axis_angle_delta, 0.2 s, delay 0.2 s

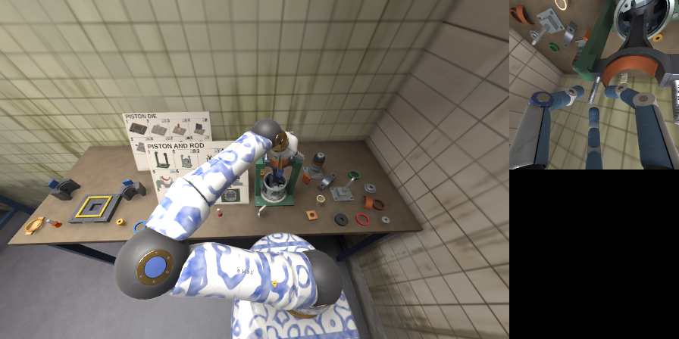R 461 -33 301, 48 -48 -73, 75 66 5, 36, tips 0 -26 146, 22 14 146, -23 13 147. Base. Camera 16 145 752, 63 -5 -77, -8 -100 0

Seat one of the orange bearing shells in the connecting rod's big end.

position: 0.0 -0.8 -1.4; rotation: -0.87 0.47 -0.14 0.1; gripper: 3.7; thumb: 0.0 -0.1 0.0; index: 0.1 -0.1 0.1; middle: 0.0 0.0 0.0
base: 0.0 0.0 0.0
